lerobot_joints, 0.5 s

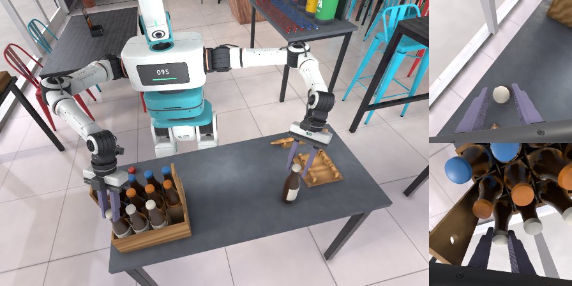R joints 106 18 -110 70 -94 73 72, 657 -147 223, 40 -13 -91, 32 95 0, 29. L joints 125 81 -126 86 -71 68 -34, 501 488 208, 35 -23 -91, -56 -83 0, 48. Torso joints 352. Base. Camera 1031 239 936, -68 -5 -73, 1 100 -7
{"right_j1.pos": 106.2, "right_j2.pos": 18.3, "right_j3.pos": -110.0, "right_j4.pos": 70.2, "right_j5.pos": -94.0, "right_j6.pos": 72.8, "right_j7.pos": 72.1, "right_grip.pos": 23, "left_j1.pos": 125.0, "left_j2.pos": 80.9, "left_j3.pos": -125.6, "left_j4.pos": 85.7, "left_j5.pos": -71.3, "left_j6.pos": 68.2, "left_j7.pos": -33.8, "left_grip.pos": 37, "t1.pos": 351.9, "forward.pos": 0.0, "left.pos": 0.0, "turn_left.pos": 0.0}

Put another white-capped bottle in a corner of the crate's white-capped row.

{"right_j1.pos": 105.7, "right_j2.pos": 18.2, "right_j3.pos": -110.1, "right_j4.pos": 70.0, "right_j5.pos": -94.1, "right_j6.pos": 72.5, "right_j7.pos": 72.0, "right_grip.pos": 38, "left_j1.pos": 124.9, "left_j2.pos": 80.9, "left_j3.pos": -125.6, "left_j4.pos": 85.6, "left_j5.pos": -71.3, "left_j6.pos": 68.2, "left_j7.pos": -33.8, "left_grip.pos": 6, "t1.pos": 352.0, "forward.pos": 0.0, "left.pos": -0.1, "turn_left.pos": 0.0}
